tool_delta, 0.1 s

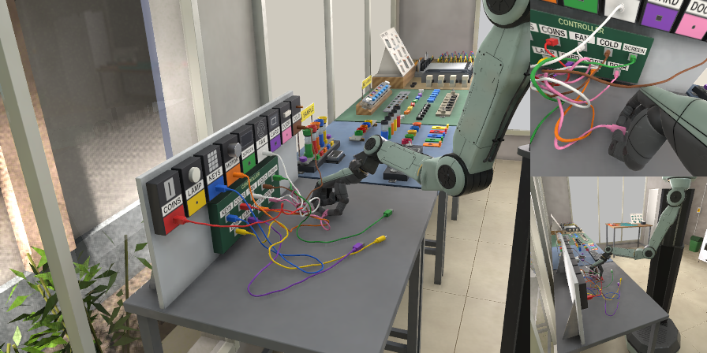R 132 688 1387, -26 92 -29, -76 0 65, 1, tips 23 40 129, 25 66 131, 8 55 75, -13 52 67. Base. Camera 1550, -3 36 93, 100 8 0

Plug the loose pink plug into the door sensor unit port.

R476491484501495500499t501511495i502490495m500500501r500500500 B500500500
